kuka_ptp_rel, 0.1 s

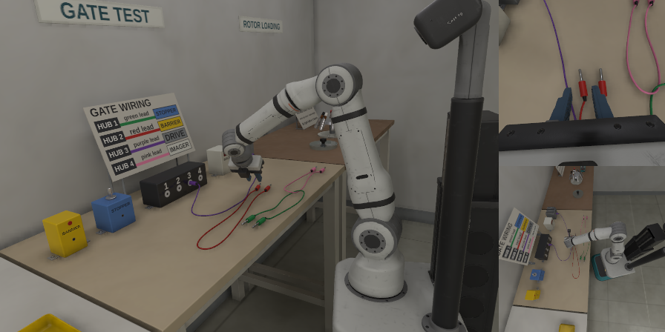R joints 16 9 114 -49 60 107, 460 -265 55, -8 -66 -75, -99 12 0, 31. Torso joints 292. Base. Camera 144 885 463, 26 -92 -29, -96 -25 -8

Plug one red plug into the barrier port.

PTP_REL {A1 0.89, A2 -0.26, A3 0.96, A4 -0.22, A5 -2.21, A6 -1.15}
